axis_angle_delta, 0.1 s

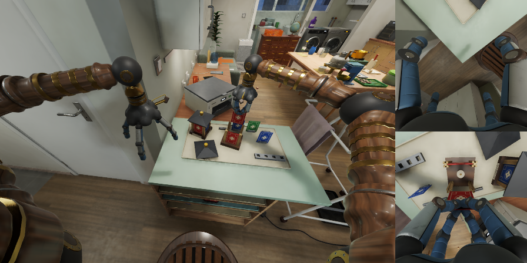R 800 -228 237, 4 -1 -100, 92 39 3, 2, tips 0 -11 177, 10 -1 178, -1 11 178, -11 1 177. L 515 232 297, 0 0 -100, 0 -100 0, 195, tips 0 110 179, 110 0 179, 0 -110 179, -110 0 179. Base. Camera 119 4 730, 71 3 -71, 5 -100 0

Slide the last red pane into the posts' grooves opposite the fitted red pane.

right position: -0.1 0.0 -0.6; gripper: 0.0; thumb: 0.0 2.4 -1.7; index: -3.7 0.2 -3.0; middle: 0.2 -3.7 -3.0; ring: 3.5 -0.2 -2.8
left position: 0.0 0.0 0.0; rotation: 0.54 -0.84 0.01 0.1
base: 0.0 0.0 0.0
